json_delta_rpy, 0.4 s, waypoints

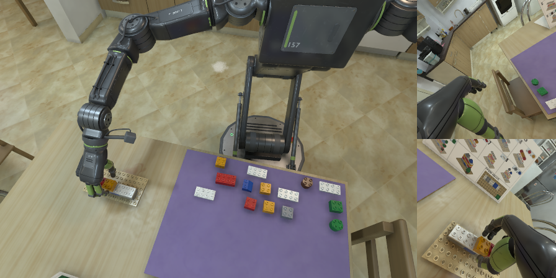R 512 -573 59, -1 0 -100, 98 -17 -1, 40, tips 15 19 124, 23 74 125, 6 74 125, -10 41 60, -22 40 54. L 446 284 305, 0 0 -100, -100 0 0, 96, tips 15 12 123, 21 -106 124, 4 -106 125, -13 -107 122, -28 -104 102. Base. Camera 746 -232 738, -53 -7 -85, -11 99 -1

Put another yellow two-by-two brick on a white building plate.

{"right": {"position": {"x": -23.1, "y": 55.4, "z": 23.1}, "grip": 0.41, "thumb": {"thumb_x": 0.1, "thumb_y": 0.2, "thumb_z": 0.0}, "index": {"index_x": 0.0, "index_y": -0.9, "index_z": 0.0}, "middle": {"middle_x": 0.0, "middle_y": -0.8, "middle_z": 0.0}, "ring": {"ring_x": 0.0, "ring_y": -0.9, "ring_z": 5.6}, "little": {"little_x": 0.9, "little_y": -1.0, "little_z": 4.9}}, "left": {"position": {"x": -0.4, "y": 0.0, "z": 0.1}}, "base": {"forward": 0.0, "left": 0.2, "turn_left": 0.0}}
